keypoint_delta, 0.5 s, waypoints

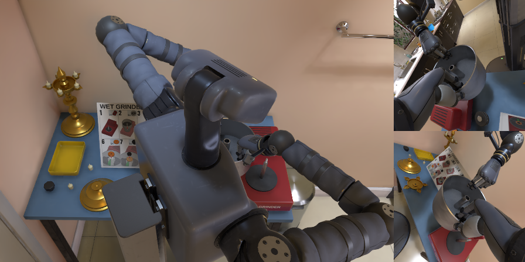R 186 929 698, 0 100 0, -55 0 84, 0, tips 16 41 124, 25 54 126, 7 54 125, -10 42 56, -22 42 51. L 76 925 862, 0 100 0, -55 0 84, 0, tips 15 -42 124, 24 -54 126, 7 -54 125, -10 -42 56, -22 -42 51. Base. Camera 1254, 2 75 67, 100 -3 0

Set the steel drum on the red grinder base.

R618413514503500496498500504t506540475i492476487m497479487r499500501l501499501 L618414515501500501501500501t506461475i494525487m498521486r500500501l500500500 B500500500
